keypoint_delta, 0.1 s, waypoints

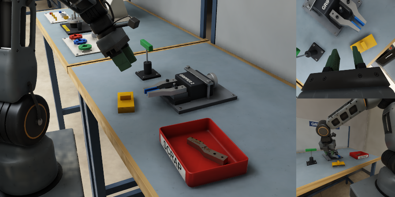R -77 399 1009, 50 86 -14, -29 1 -96, 37. Base. Camera 509, -2 46 89, 100 3 0

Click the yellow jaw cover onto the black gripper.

R453552420526470545565469540 B500500500
